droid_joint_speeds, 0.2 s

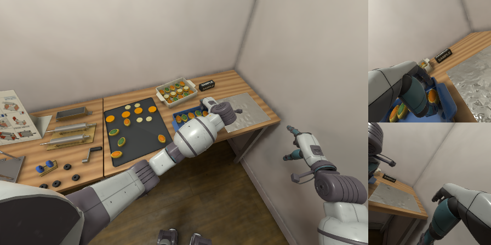R joints -15 27 19 129 26 -35 7, 516 -413 935, 56 -1 -83, 83 -2 56, 86, tips 21 -14 152, 22 130 153, 9 54 93. L joints 38 2 -44 89 -30 -90 69, 720 -36 849, 23 13 -96, -83 -49 -26, 55, tips 21 -20 154, 34 -95 155, 9 -95 154. Torso joints 548. Base. Head 9 53. Camera 129 11 1518, 59 9 -80, 15 -99 0

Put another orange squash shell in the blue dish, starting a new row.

[0.01, 0.00, 0.00, 0.00, 0.00, 0.00, 0.00, 0.28, 0.000, 0.000, 0.000, 0.000, 0.000, 0.000, 0.000, 0.000, 0.000, 0.01, 0.07, -0.17, -0.01, -0.39, 0.11, 0.19, 0.54, 0.000, 0.000, 0.000, 0.000, 0.000, 0.000, 0.000, 0.000, 0.000, 0.000, 0.000, 0.000, 0.00, 0.00, 0.00]
